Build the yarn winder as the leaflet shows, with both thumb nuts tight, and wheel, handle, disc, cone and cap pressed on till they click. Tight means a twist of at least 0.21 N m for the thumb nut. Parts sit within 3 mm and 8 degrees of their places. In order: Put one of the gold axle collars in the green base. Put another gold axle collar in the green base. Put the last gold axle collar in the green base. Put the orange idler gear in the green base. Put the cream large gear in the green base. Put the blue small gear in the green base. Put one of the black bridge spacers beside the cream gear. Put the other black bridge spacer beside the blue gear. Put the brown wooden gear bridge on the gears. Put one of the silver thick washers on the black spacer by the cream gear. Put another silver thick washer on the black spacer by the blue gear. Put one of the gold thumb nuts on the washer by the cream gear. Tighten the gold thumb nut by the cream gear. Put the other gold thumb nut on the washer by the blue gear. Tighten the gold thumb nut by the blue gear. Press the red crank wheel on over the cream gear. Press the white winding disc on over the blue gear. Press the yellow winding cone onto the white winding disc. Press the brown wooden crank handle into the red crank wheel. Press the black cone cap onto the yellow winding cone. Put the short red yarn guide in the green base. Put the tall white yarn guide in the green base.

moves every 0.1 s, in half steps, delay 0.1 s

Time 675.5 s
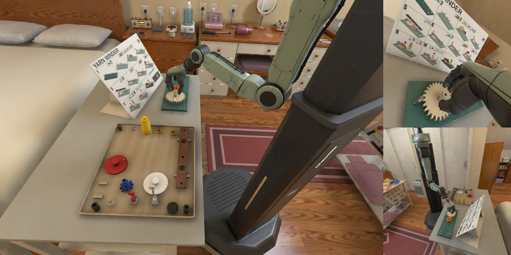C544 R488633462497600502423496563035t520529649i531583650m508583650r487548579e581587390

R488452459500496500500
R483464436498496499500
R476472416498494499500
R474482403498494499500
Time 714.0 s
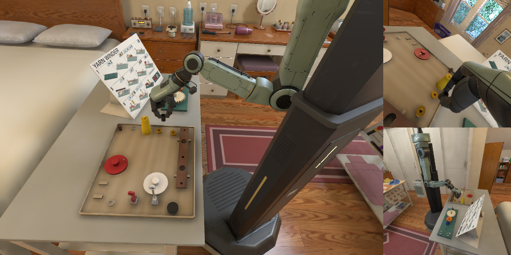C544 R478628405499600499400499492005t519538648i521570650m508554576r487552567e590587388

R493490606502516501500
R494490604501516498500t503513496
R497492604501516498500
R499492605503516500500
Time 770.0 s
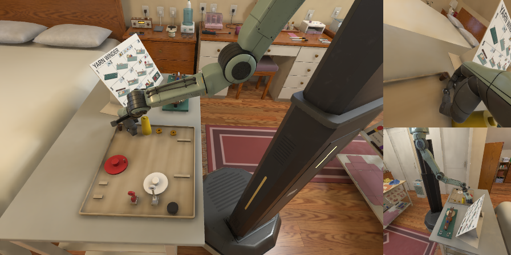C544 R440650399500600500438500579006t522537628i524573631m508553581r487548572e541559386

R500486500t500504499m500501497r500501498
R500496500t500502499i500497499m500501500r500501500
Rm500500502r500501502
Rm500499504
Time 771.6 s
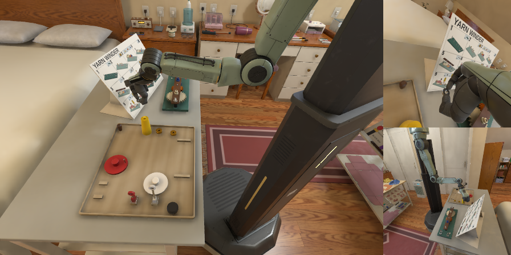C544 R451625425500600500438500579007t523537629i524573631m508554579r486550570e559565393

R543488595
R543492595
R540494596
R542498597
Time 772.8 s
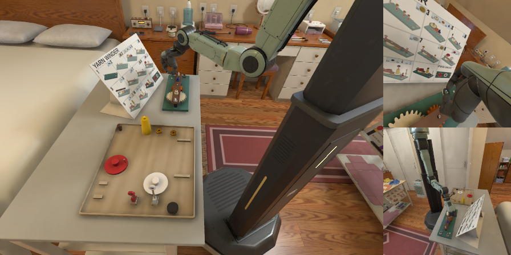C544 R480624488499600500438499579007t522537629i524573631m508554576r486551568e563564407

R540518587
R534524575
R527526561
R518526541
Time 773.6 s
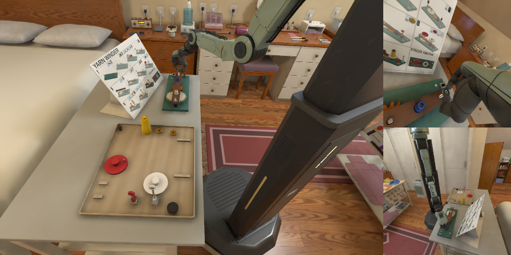C544 R491634514499600500439499579007t522537629i524573631m508554576r486551568e560560422

hold
R500502500
R500506497
R500506497
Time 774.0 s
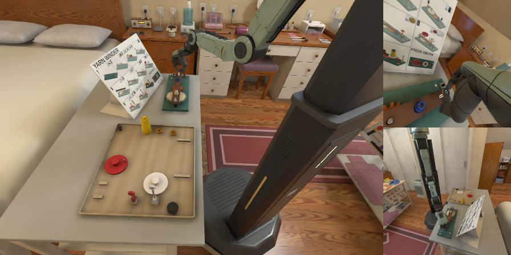C544 R491634514499600501439499579007t522537629i524573631m508554576r486551568e560560422

R501506498
R500506500
R500508500
R500508500
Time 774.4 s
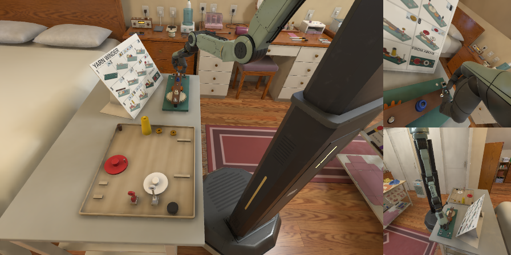C544 R491636513499600501439499579007t522537629i524573631m508554576r486551568e560560422

R500508500
hold
R500502500
R500500500
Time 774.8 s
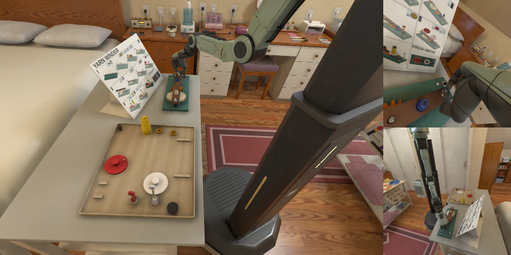C544 R491637513499600501439499579007t522537629i524573631m508554576r486551568e559560422

hold
R500502500
R500510500
R500518500
R500520500t501504498i500495497r500500499
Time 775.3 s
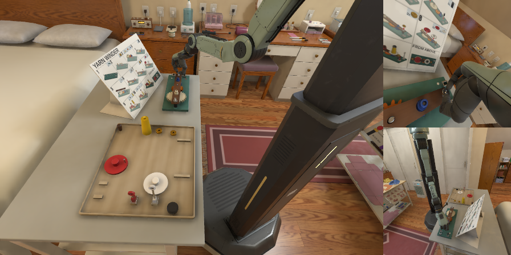C544 R491638513499600501439499579007t522537629i524573631m508554576r486551568e559560422

R500518500
hold
hold
hold
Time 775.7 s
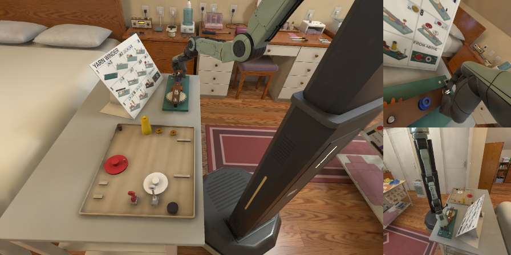C544 R491641513499600501439499579007t522537629i524572630m508554576r486551567e559559423

R500502500t501504499i501497499
Rt500501500i500499500
Rt500499500i500501500
hold
Rt500498500i500502500
hold
R500498500t500498500i500502500
R500484500t500498500
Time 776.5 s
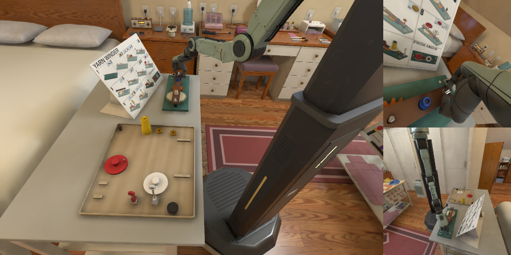C544 R491642513499600501439499579009t523535629i524574630m508554576r486551567e559559423

R500472500t500499500i499503500m500499504r500499503
R500480500t500501500m500500507r500497507
Rt500502500m500500507r500497508
R500500500m500500507r500498508
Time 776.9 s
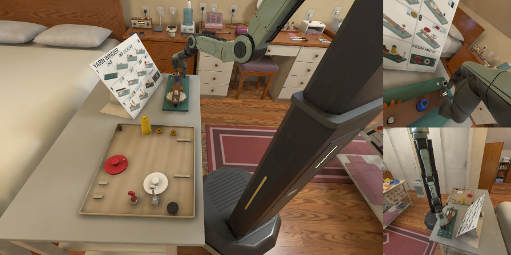C544 R491638513499600501439499579012t522534629i523577630m508553580r487550570e559560422

Rm500499506r500500505
Ri500500501r500500503
Rt500497505i500503506m500500507
Rt500484516i500519517m499502524r500500501
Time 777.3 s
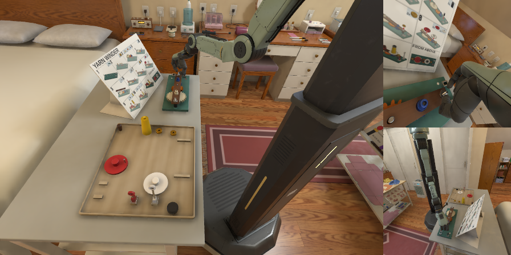C544 R491638513499600501439499579010t522535629i523578630m508552588r487548578e559560422

Rt499468520i503535519m498526550
Rt501459513i506539511m500564554
Rt499468504i506527502m501563536r500500501
Rt498482499i505512499m502548511
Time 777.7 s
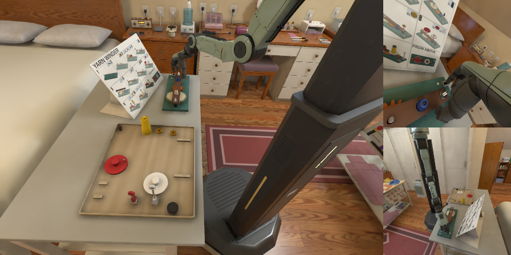C544 R491638513499600501439499579070t522505649i526612651m506576639r487548579e559560422

Ri503505499m501521500
Rt498498499
hold
R500498497t499506501i500498501m500498500
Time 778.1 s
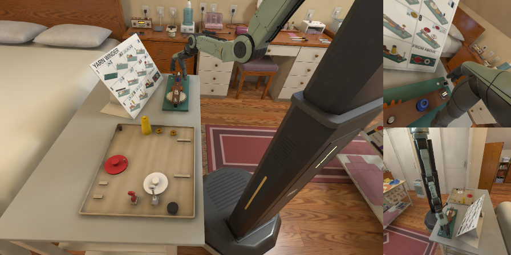C544 R491638513499600501439499579115t520488648i531625649m508625650r487548580e559560422

R500486490500496500500t500509501i500494501m500494500
R499472479500490500500t500512501i500491501m500490500
R499470460500484500500t500511500i500490500m500489500
R499478442500476500500t500511500i500490499m500489500
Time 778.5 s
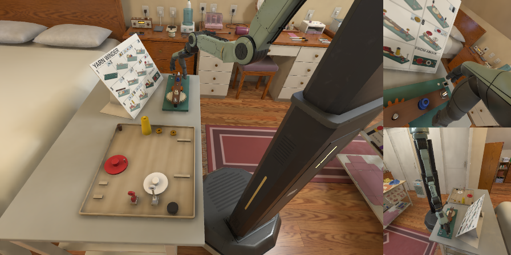C544 R491635511499600501436499577104t520496649i531619650m508620650r487548580e561561420

R500484428500470500500t500511500i500490499m500489500
R501490418500466500500t500511500i500490500m500489500
R500496412497464500500t500511500i500490500m500489500
R500498412497464500500t500511500i500489500m500489500
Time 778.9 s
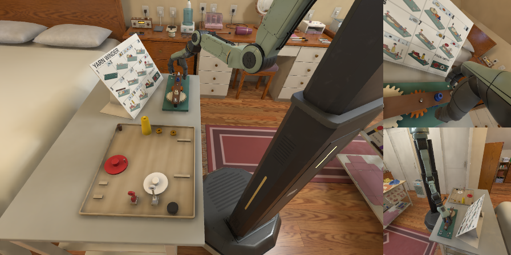C544 R491630496499600502421498561076t520510649i531606650m508606650r487548580e567564410

R497500412498464499500t500510500i500489500m500489500
R499504411498464499500t500509500i500489500m500489500
R500504412497464500500t500508500i500489500m500489500
R500506412497462500500t500499500i500499500m500499500
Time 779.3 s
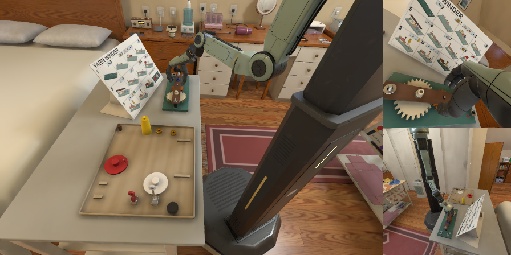C544 R490630476500600502407499537050t520522649i531592650m508592650r487548580e573566400

R499506411497462500500t500504499i500498499m500498499r500500497
R499508411497464500500t500499500i500498500m500498500r500501500
R499508413497464500500t500503500m500496500r500500501
R499510411498464499500t500502501i500497501
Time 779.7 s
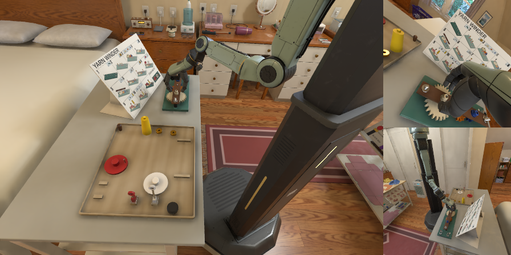C544 R490631456499600501401499510042t520526648i531587649m508587649r487548578e578567393

R499510411498464499500t500503500i500501500r500499500
R500510412497464500500t500507499i500498499m500497499r500500497
R499510413497464500500t500501500i500499500m501500500r500500499
R499512411497464500500t500503500i500497500m500499500
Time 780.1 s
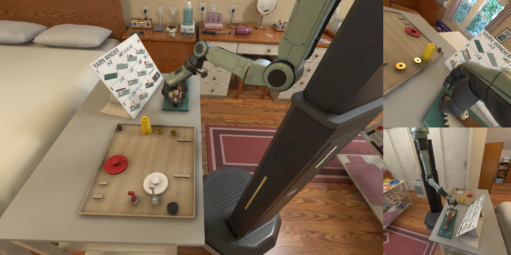C544 R490633437500600501402500482036t520529649i531585650m508584649r487548579e582567389

R499512411498462499500t500498501i500500501m500501501r500500502
R499512413498464499500t500498500
R499512413497464500500
R499512416497466500500
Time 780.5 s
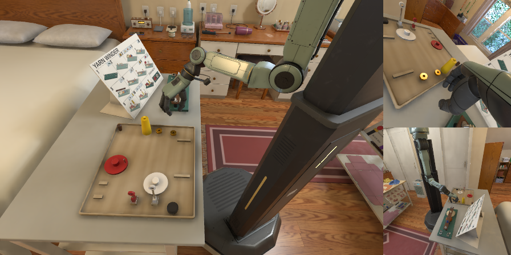C544 R490636417500600501410501456035t520530649i531584650m508584650r487548580e585567387

R500512428497470500500
R500510438497474500500
R500506453497482500500
R500504469497488500500
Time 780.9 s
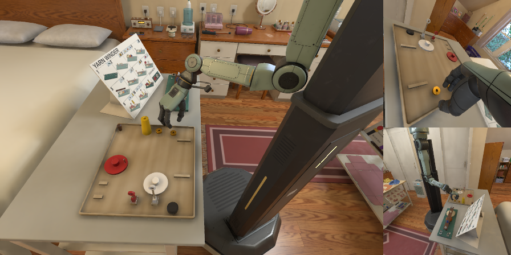C544 R490638401500600501423501436037t520528649i531584650m508584650r486548580e586567388

R500504484
R498502496500498500500
hold
hold
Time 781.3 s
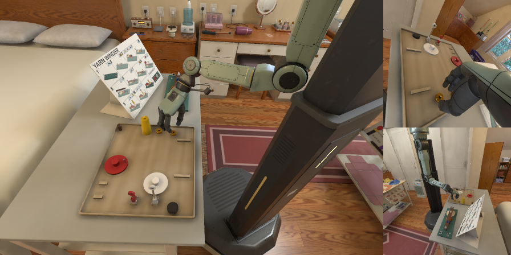C544 R490639397500600500427500432037t520528649i531584650m508584650r486548580e586567388

R501512498
R503524500
R500532500
R500536500
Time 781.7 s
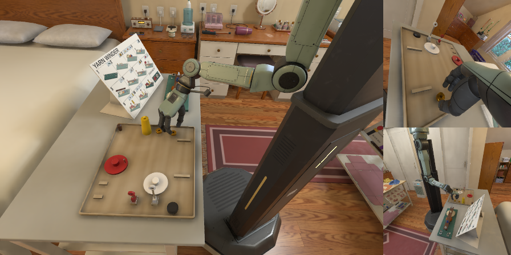C544 R490641397500600500427500432037t520528649i531584650m508584650r486548580e586567388

R500530500
R500520500
R500510500
hold
